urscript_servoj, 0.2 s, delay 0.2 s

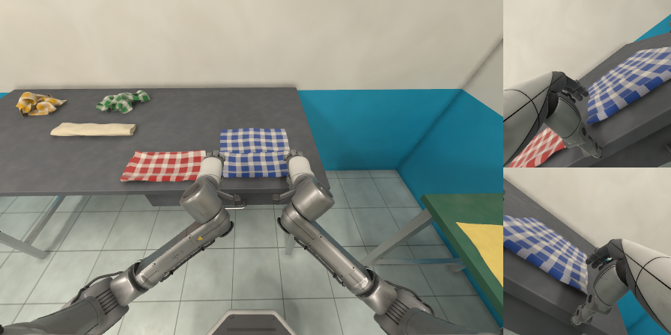R joints 11 20 -40 121 -24 -70 49, 588 -131 845, 46 0 -89, 89 1 46, 96, tips 9 -5 134, 25 107 135, 7 107 135, -12 108 132. L joints 15 21 -46 120 -28 -75 57, 585 110 845, 47 1 -88, -88 -1 -47, 97, tips 9 6 134, 25 -108 135, 7 -107 135, -12 -108 132. Torso joints 690. Base. Head 0 48. Camera 133 0 1387, 67 0 -74, 0 -100 0
servoj([0.1955, 0.3472, -0.6896, 2.1091, -0.4260, -1.2285, 0.8607]) # right
rq_move(18) # right
set_thumb([0.009, -0.005, 0.134]) # right
set_index([0.025, 0.107, 0.135]) # right
set_middle([0.007, 0.107, 0.135]) # right
set_ring([-0.012, 0.108, 0.132]) # right
servoj([0.2561, 0.3725, -0.7960, 2.0864, -0.4806, -1.3031, 0.9873]) # left
rq_move(17) # left
set_thumb([0.009, 0.006, 0.134]) # left
set_index([0.025, -0.108, 0.135]) # left
set_middle([0.007, -0.107, 0.135]) # left
set_ring([-0.012, -0.108, 0.132]) # left
set_torso([0.690])
set_base([0.000, 0.000, 0.0000])
set_head([0.0006, 0.8375])

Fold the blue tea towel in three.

servoj([0.1069, 0.3471, -0.7034, 2.0031, -0.5856, -1.0251, 0.9747]) # right
rq_move(8) # right
set_thumb([0.009, -0.007, 0.134]) # right
set_index([0.025, 0.109, 0.135]) # right
set_middle([0.007, 0.110, 0.135]) # right
set_ring([-0.012, 0.109, 0.132]) # right
servoj([0.1717, 0.3729, -0.8157, 1.9768, -0.6466, -1.1233, 1.1035]) # left
rq_move(5) # left
set_thumb([0.009, 0.008, 0.134]) # left
set_index([0.025, -0.111, 0.135]) # left
set_middle([0.007, -0.110, 0.135]) # left
set_ring([-0.012, -0.111, 0.132]) # left
set_base([0.000, 0.000, -0.0001])
set_head([-0.0014, 0.8368])
